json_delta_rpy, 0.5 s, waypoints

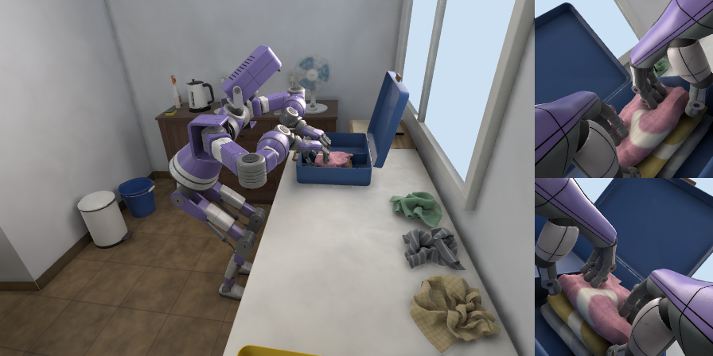R 494 -57 78, 32 12 -94, 88 33 34, 39, tips 15 20 124, 21 75 124, 4 73 125, -12 72 121. L 492 36 77, 32 -11 -94, -89 31 -34, 40, tips 15 -20 124, 21 -77 124, 4 -73 125, -12 -72 121. Base. Camera 600 -1263 690, -24 84 -49, 97 23 -7

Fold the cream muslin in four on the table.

{"right": {"position": {"x": 0.1, "y": 0.2, "z": 0.1}, "grip": 0.37, "thumb": {"thumb_x": -0.2, "thumb_y": 0.9, "thumb_z": 0.2}, "index": {"index_x": 0.0, "index_y": -2.7, "index_z": 0.9}, "middle": {"middle_x": -0.1, "middle_y": -0.9, "middle_z": 0.1}, "ring": {"ring_x": 0.2, "ring_y": 0.0, "ring_z": -0.1}}, "left": {"position": {"x": 0.1, "y": -0.1, "z": 0.1}, "grip": 0.38, "thumb": {"thumb_x": -0.2, "thumb_y": -0.9, "thumb_z": 0.2}, "index": {"index_x": 0.0, "index_y": 4.7, "index_z": 1.3}, "middle": {"middle_x": 0.2, "middle_y": 0.1, "middle_z": -0.2}, "ring": {"ring_x": -0.7, "ring_y": -0.2, "ring_z": 0.5}}, "base": {"forward": 0.0, "left": 0.1, "turn_left": 0.0}}
